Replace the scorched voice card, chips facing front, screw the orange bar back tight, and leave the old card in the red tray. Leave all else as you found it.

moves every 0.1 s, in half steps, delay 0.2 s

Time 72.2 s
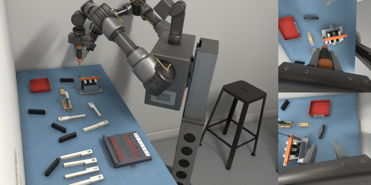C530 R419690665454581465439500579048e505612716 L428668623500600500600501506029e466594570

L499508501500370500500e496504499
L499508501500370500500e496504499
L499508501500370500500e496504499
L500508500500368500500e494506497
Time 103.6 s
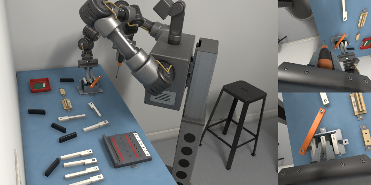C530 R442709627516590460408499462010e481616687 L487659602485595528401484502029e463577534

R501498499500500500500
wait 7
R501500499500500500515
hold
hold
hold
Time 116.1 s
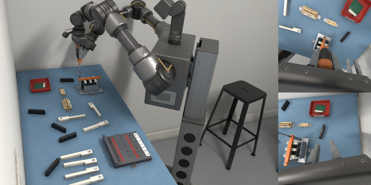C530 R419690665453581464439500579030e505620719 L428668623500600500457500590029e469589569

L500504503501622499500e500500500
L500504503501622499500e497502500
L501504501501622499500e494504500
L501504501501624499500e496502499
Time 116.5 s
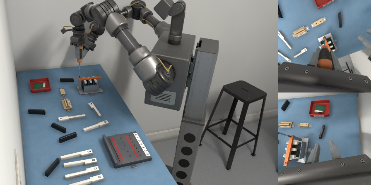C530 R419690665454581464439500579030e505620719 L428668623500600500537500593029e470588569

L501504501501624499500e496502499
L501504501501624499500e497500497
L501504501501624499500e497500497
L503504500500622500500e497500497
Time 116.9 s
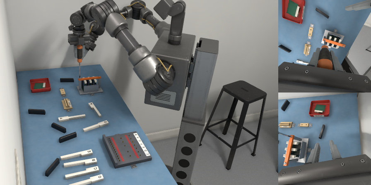C530 R419690665454581464439500579030e505620719 L428668623500600500594500535029e469589569

L503504500500622500500e494504497
L503504500501622499500e493504499
L500504500500624497500
L501504499500624497500
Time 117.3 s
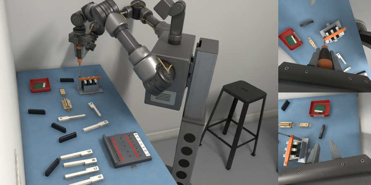C530 R419690665454581464439500579030e505620719 L429668623499600500589501455029e469588569

L501504499500624500500
L501504499500598500500
L500504500499554499500
hold
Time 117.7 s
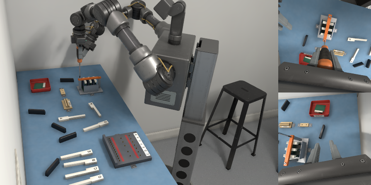C530 R419690665453581464439500579030e505620719 L429668623499600500528500404029e471586568

hold
hold
L501494499
L501486499500492500500
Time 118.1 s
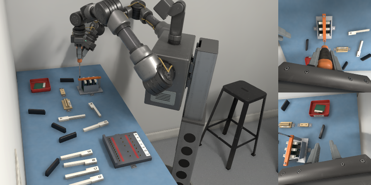C530 R419690665454581464439500579030e505620719 L429668623500600500514500401029e472585569

L500484500500452500500e492506497
L501490501500406500500
L501498501500380500500
L499500501500374500500
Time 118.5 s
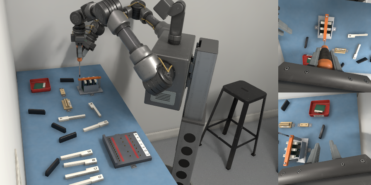C530 R419690665454581464439500579030e505620719 L429666623500600500533500406029e472585569

L497500500500374500500
L497498500500374500500
L500500500500374500500
L500500500500374500500
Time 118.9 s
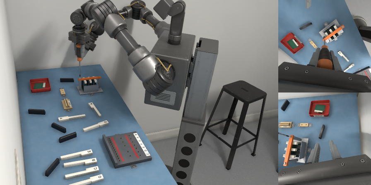C530 R419690665454581464439500579030e505620719 L428666623500600500593500464029e468590569

L499500499499372501500e496512504
L499500499499372501500e500502503
L500498500499374501500e504498499
L501498499500374500500e500500497
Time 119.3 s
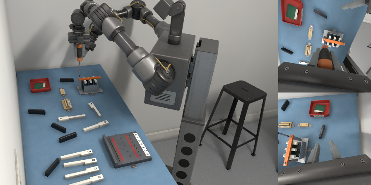C530 R419690665454581464439500579030e505620719 L428667623500600500588500548029e466594570

L500498497500372500500e500500497
L499500496500372500500e499498496
L500500497500372500500e499498496
L501500499500372500500e499500496
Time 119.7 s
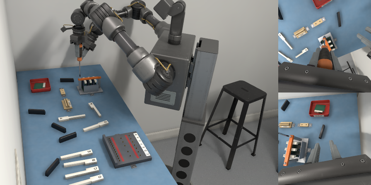C530 R419690665454581464439500579030e505620719 L428666623500600500521500598029e466594570

L501498499500372500500e500498497
L501500499500372500500e500498497
L501498499500372500500e499498499
L501500499500372500500e499500499
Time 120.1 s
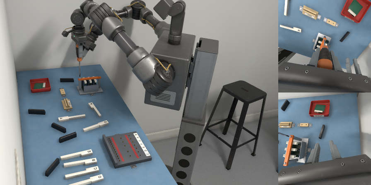C530 R419690665454581464439500579030e505620719 L428666623500600500439500579029e466594570

L501500499500372500500e501498499
L501502499500380500500
L503508500500420500500
L501518499500474500500
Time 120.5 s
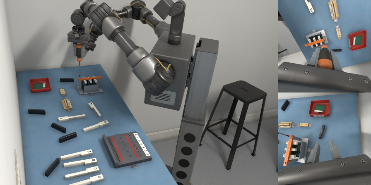C530 R419690665454581464439500579030e505620719 L428667622500600500400500504029e466593569

L500518500500540500500
L500508500500592500500
L499506501500622500500
L499506501500630500500
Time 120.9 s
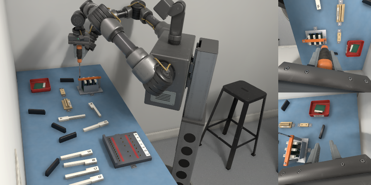C530 R419690665454581464439500579030e505620719 L428668622500600500400500498029e464595569

L499506501499630499500
L499506501500630500500
L499506501500630500500e508488500
L500506503500630500500e504496501
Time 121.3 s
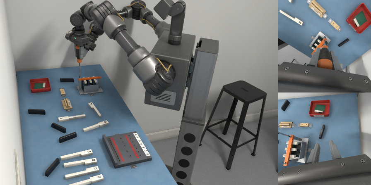C530 R419690665454581464439500579030e505620719 L428668623500600500433500574029e467591568

L500506503500630500500e500502503
L500506503500632500500e500500500
L500506503501630499500e499500499
L501506501501630499500e497502497
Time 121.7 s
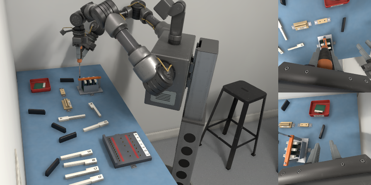C530 R419690665454581464439500579030e505620719 L428669623500600500514500599029e469589569

L501506501501632499500e497502497
L501506501501632499500e496502499
L501506501501630499500e496502499
L501506501501630499500e497500497
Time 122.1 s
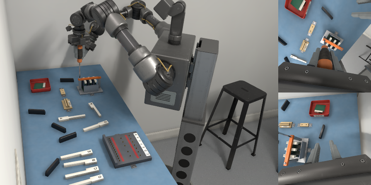C530 R419690665454581464439500579030e505620719 L428669623500600500585500553029e469589569

L503506500501630499500e497500497
L503506500501630499500e494502497
L503506500501632499500e494502497
L501506499500630497500e496502499
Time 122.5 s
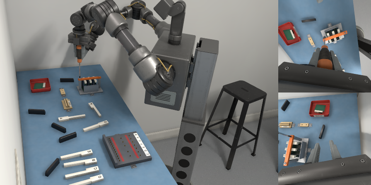C530 R419690665454581464439500579030e505620719 L428669623499600500595501470029e469589569

L501506499500630497500
L501506499500622497500
L503506500500582500500
hold
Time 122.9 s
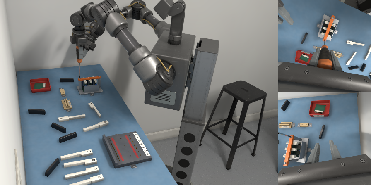C530 R419690665454581464439500579030e505620719 L428669623500600500539500408029e469588568

L501506501499510499500
L500506500
hold
hold
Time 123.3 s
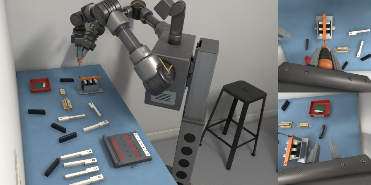C530 R419690665454581464439500579030e505620719 L429669623499600500514500401029e471586568

L501494499
L501486499501494499500
L500484500501454499500
L500490500500406500500e483518503
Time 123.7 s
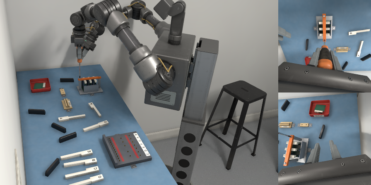C530 R419690665454581464439500579030e505620719 L429668623500600500514500401029e471586568

L501498501500380500500
L499500501500374500500
L499500501500372500500
L499500501500372500500
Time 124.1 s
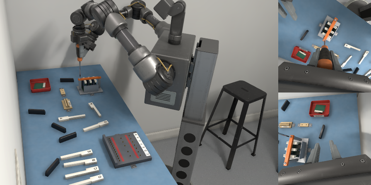C530 R419690665454581464439500579030e505620719 L429666623500600501569500428029e469588568

L500500500499374499500
L499500499499374499500e497514508
L499500499500374500500e499504504
L499498499499372501500e503498500
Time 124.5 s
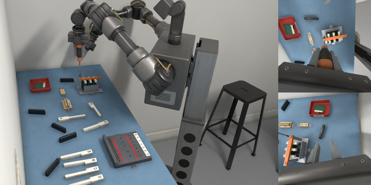C530 R419690665454581464439500579030e505620719 L428667623501600500600499506029e466594570

L500498497499372501500e500500500
L499500499500372500500e500500500
L500500500500372500500e500498497
L499500499500372500500e501498499
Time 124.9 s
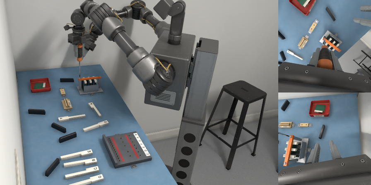C530 R419690665454581464439500579030e505620719 L428667623500600500560500580029e466594570

L500498497499372501500e501498496
L501498496500372500500e499500496
L503498497500372500500e499498496
L501500499500372500500e499500499
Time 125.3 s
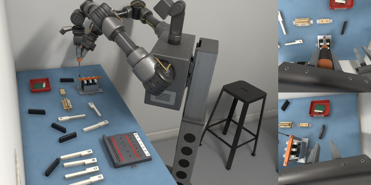C530 R419690665454581464439500579030e505620719 L428667623500600500478500597029e466594570

L501500499500372500500e500498500
L501500499500374500500e500498497
L501498499500372500500e500498497
L503500500500380500500
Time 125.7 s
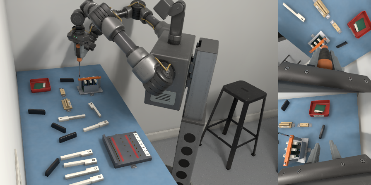C530 R419690665454581464439500579030e505620719 L428667623500600500411500546029e466594570

L503510500500420500500
L501520499500474500500
L499518499500540500500
L499508499500592500500
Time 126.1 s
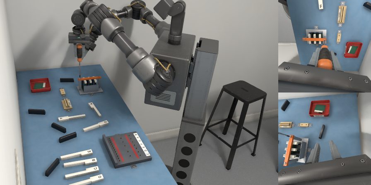C530 R419690665454581464439500579030e505620719 L428668623500600500402500481029e465595569

L499506501500622500500
L499506501500628500500
L497506503500632500500e521472499
L499506501500630500500
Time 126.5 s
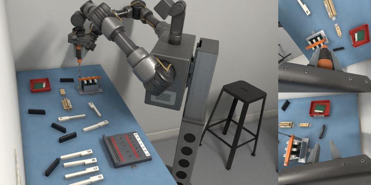C530 R419690665453581464439500579030e505620719 L428669622500600500408500539029e465593568

L499506501499630501500e511488500
L500506503499632501500e503500503
L500506503500632500500e499504504
L499506501500632500500e497502500
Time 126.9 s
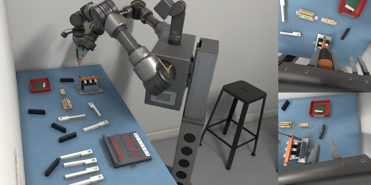C530 R419690665453581464439500579030e505620719 L428669623500600500470500595029e468589568

L500506500501630499500e497502497
L501506501501630499500e497502497
L501506501500630500500e499500499
L501506501500632500500e499500499
